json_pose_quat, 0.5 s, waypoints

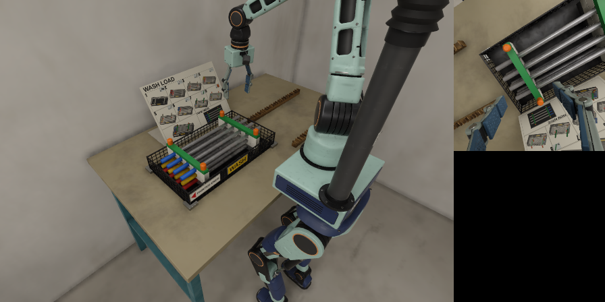R 459 -46 274, 6 -1 -100, 25 97 1, 90. Base. Camera -179 629 752, 55 -52 -65, -70 -71 -1
{"arm": {"position": [0.459, -0.046, 0.274], "rotation": [0.031, 0.124, 0.992, -0.001], "gripper": 0.090}, "base": [0.000, 0.000, 0.000]}

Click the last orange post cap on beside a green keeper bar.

{"arm": {"position": [0.422, -0.042, 0.280], "rotation": [0.004, 0.124, 0.992, 0.002]}}
